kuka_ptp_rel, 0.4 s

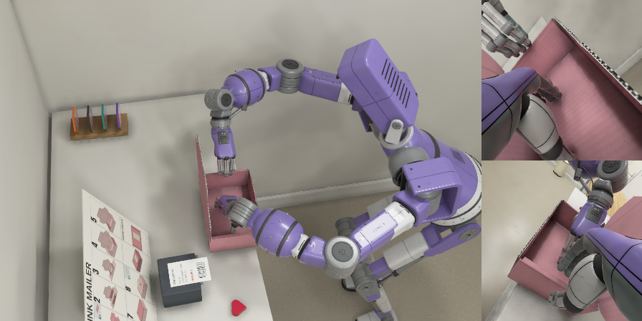R joints 127 33 -80 67 117 -79 -57, 605 -100 94, 4 0 -100, -1 100 0, 33, tips 15 26 124, 20 74 125, 4 73 125, -12 71 122. L joints 117 32 -78 75 104 -62 -57, 627 58 15, 22 -2 -98, -1 100 -3, 96, tips 15 13 122, 21 -102 125, 4 -106 125, -13 -107 122. Torso joints 290. Base. Camera 770 1112 1559, -11 -64 -76, -99 16 1

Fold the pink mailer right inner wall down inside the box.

R: PTP_REL {A1 -0.87, A2 1.79, A3 0.71, A4 0.40, A5 -0.21, A6 -0.73, A7 -1.33}
R: GRIP(38.3)
R: SET_thumb({thumb_x 0.0, thumb_y -1.1, thumb_z 0.9})
R: SET_index({index_x 1.0, index_y -7.4, index_z 1.2})
R: SET_middle({middle_x -0.3, middle_y -5.1, middle_z 1.1})
R: SET_ring({ring_x 0.7, ring_y -2.5, ring_z 0.0})
L: PTP_REL {A1 0.01, A2 0.05, A3 0.00, A4 0.09, A5 -0.01, A6 0.01, A7 0.04}
L: GRIP(87.0)
